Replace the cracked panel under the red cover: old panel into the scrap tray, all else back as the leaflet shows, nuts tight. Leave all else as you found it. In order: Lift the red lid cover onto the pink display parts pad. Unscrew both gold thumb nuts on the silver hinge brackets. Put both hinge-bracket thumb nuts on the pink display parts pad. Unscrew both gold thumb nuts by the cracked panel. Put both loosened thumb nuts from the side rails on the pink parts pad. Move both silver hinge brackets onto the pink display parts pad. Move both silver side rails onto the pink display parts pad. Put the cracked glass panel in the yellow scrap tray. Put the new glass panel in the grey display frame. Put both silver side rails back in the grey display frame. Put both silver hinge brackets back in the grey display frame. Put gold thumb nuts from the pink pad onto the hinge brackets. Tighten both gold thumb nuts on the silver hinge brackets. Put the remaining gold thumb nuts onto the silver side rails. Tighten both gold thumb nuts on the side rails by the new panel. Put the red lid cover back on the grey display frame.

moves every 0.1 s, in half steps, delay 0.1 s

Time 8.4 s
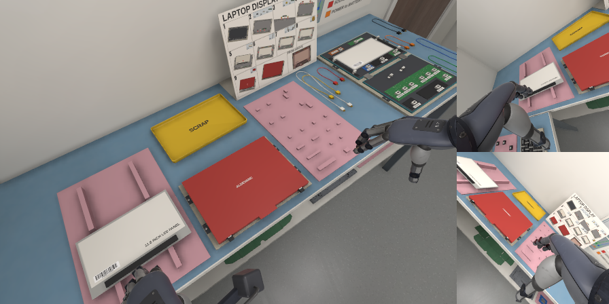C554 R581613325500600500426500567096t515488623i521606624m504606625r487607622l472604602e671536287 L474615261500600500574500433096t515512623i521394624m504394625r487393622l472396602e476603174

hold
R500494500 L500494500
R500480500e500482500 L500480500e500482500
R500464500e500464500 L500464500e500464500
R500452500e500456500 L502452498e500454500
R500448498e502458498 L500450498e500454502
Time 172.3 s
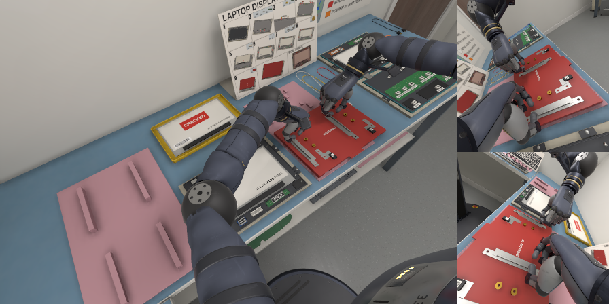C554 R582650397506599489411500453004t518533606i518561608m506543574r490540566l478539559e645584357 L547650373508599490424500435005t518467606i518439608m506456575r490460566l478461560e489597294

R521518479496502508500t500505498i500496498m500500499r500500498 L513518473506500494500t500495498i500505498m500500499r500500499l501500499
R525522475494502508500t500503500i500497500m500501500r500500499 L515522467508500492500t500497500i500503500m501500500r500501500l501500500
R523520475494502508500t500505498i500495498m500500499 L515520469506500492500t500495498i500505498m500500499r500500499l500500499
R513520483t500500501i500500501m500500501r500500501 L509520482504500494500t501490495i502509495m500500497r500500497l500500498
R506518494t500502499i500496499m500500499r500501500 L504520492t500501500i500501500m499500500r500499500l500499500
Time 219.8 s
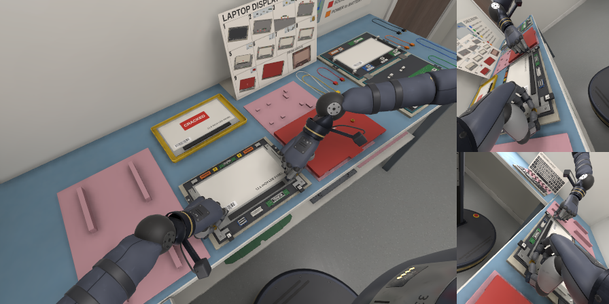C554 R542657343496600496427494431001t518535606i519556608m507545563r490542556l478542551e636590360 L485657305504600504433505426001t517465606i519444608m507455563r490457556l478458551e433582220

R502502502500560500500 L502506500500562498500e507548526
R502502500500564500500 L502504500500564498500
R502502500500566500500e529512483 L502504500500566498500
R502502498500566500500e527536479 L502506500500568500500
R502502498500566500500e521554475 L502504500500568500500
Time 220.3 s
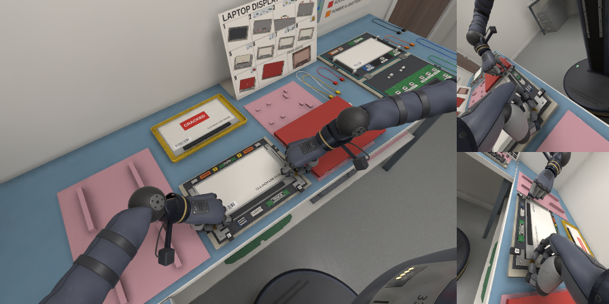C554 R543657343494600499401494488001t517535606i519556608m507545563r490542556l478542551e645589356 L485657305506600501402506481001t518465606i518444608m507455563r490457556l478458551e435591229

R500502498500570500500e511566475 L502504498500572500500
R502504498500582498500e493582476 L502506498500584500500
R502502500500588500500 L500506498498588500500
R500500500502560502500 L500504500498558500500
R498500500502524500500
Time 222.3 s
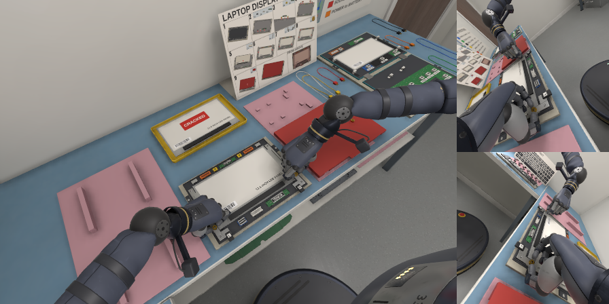C554 R543656343495600497421494440005t517532606i518561608m507543572r490541562l479539557e641596356 L484657305504600503426505433004t518467607i518438608m506457572r490460563l478460556e433587220

R498502498500438500500r500500502l500500502 L502500498500438500500m500500502r500500502e504524466
R498500500500436500500r500500502 L502500498500438498500r500500502e510554463
R498500498500434500500r500500502 L498504498500434500500r500500502l501500501e515566467
R500502498500430500500r500500502 L498502498500430502500e521574481
R500504498502418498500 L498502500500416502500
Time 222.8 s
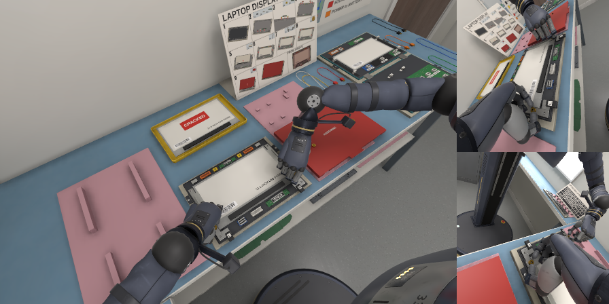C554 R542657343497600494470494405005t517532606i518561608m507544574r490540565l478539560e626599361 L485657304502600505476505403004t518467607i518438608m506457574r490460566l478460558e435594212

R500504498500416498500 L498502500502412502500l500501501
R500502500500448498500 L498500502502444500500
L498500500500480500500
R502500500502498500500 Ll501500500
L502500500500500502500
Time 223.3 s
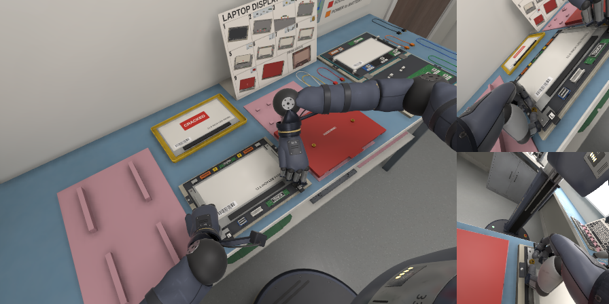C554 R542657342501600494516493402005t517532606i518561608m507544574r490540566l478539560e611600362 L484657304499600506524506403004t518467607i518438608m506457574r490460566l478461559e439608214

hold
R498500500
hold
Rt500501500i500499500 Li500501500
Rt500505500i500495500 L502500500500502500500t500495500i501505500
R500500498500502500500 L500500500500504500500
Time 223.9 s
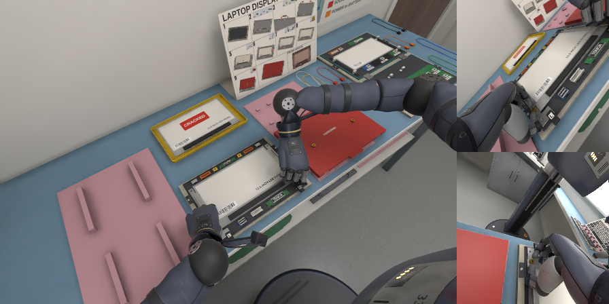C554 R542657342501600494517494402005t517532606i518561608m507544574r490540566l478539560e611600362 L484657304499600506524506403004t518467607i518438608m506457574r490460566l479461559e439608214

R500500498500504500500i500495500 L500500500500504500500t500496500i501505500
R500500500500506500500t500500499i500498499 L498500502500506500500t500502500i500505500
R500502500500528500500t501502498i501497498m500500498r500500498l501500498 L500502502498528500500t500499498i500503498m500500499
R500502500500562500500t501504497i501496497m500500497r500500497e560498495 L500504502498562500500t501494495i501506495m500500497r500500497l500500498
R500502502500580500500i501496498l501500497 L502502500500580500500
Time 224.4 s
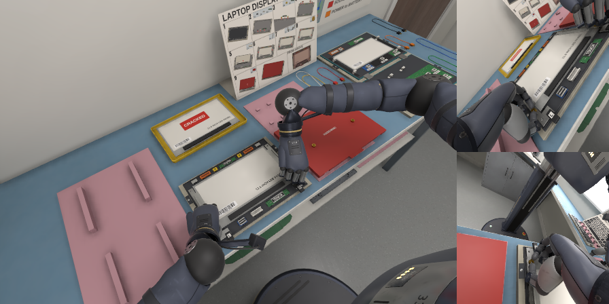C554 R542657342501600494506494400001t517535606i518557608m507544574r490540566l479539559e613600362 L484657304499600506513506401001t518466607i518444609m506457574r490460566l479461559e439606213

R502500502500576502500m500500498r500500498 L500500500500578500500t501492497i501507497m500500497r500500497l501500497e484448497
R502500502500570502500m500500498 L500498500500572498500t501492497m500500497r500500497
R502500502498570500500l500501499 L500498502500568498500t501491496i502509496m500500497l501499498
R502500502500570500500e561480485 L500500502502568500500t501490495i502510495m500500497r500500497l500500498
R502502500500568500500 L500500502502568500500
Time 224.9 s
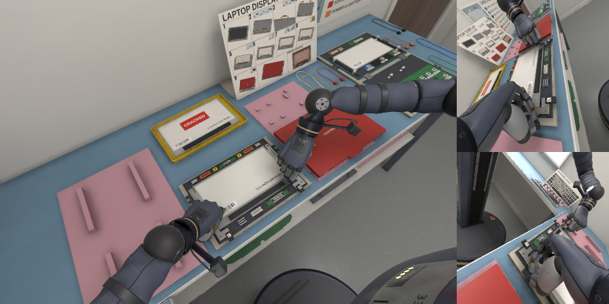C554 R542657343497600495441494420001t517535606i519556608m507544570r490540563l479539556e633599359 L485657305503600504447505416000t518465606i519443608m506457569r490460562l479461556e435594213

R502502500500568500500 L502500500500570498500t501489494i502511494m500500497r500499497l500500498
R502502500500572500500 L502500500500572498500
R502502500500574500500 L502500500500574498500t501488494i501512493m500500497r500499497l500499498
R504502498500572502500e535522474 L504500498500574500500e509508568
R502502498502572502500e528552467 L502500500500574500500
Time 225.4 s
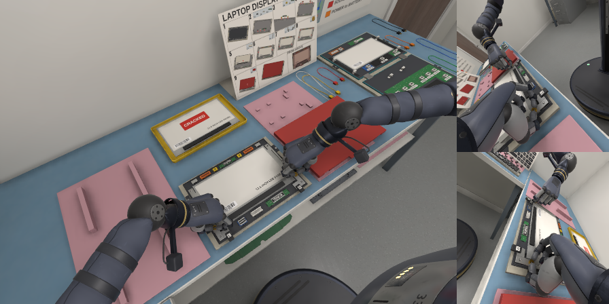C554 R542657344495600498404495474001t518535606i519556608m507544570r490540562l479540556e645595354 L485657305506600502406506467000t517465606i524445608m506457565r490459558l479460553e435596225

R502502498500574500500e514566465 L502502502500574502500i503511493m500499498r500499499l500499499
R502504498500582500500e498586462 L502502502500582502500
R502502498502594500500 L502502500500592500500
R502500498502574500500 L500502498498570500500i497510493m500499500r500499499l500499499
R500500500502534500500 L500502498498532502500
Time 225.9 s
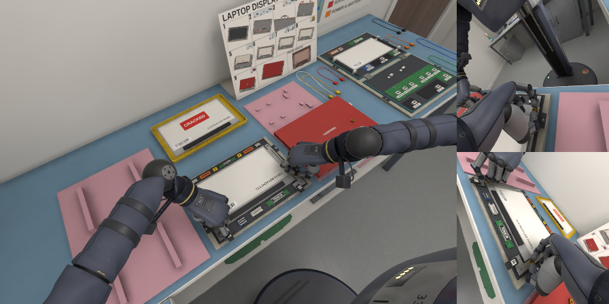C554 R543657344494600502408494538001t517535606i519557608m507544570r490540562l479540556e647613346 L486657305506600499406506533000t517465607i525445608m506456563r490458557l478459552e440597246

Lt504488493i495510493
hold
Rt501504499r500501499 Lt504489494
R500502498t500502499i500498499 L500502502t501494497i503506496
Rt500499500i500501500r500500501 L498502502500500500500t498500500i506501500
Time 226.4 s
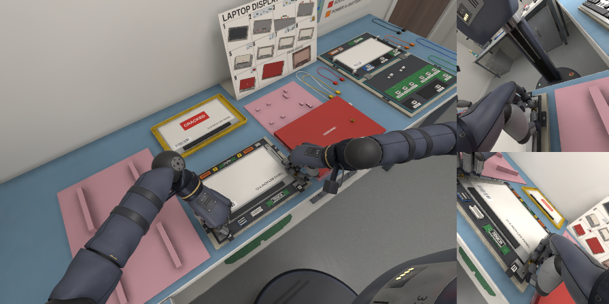C554 R543657344495600504420493560000t517535606i519556608m507544570r490540562l479540556e645617345 L486657304505600496416506554001t518465607i518444608m506455563r490457556l478458551e442597250

R500502498500472498500t500498500i500502500r500499501 L498502502500472500500t498501500i506500500
R498502498500430498500t500496500i500503500 L496500500500432500500t499503500i504498500e477496437
R498500500500412500500t500498500 L496498500502412500500t499504500i502497500
R498496502498416502500 L496498500502414500500t500503500i501496500m500501502r500501502l500501501
R498496502498420502500i499502500m500500501l500500501e493446528 L498498500500418500500t501500500i497496500m500501505r500503503l501503503
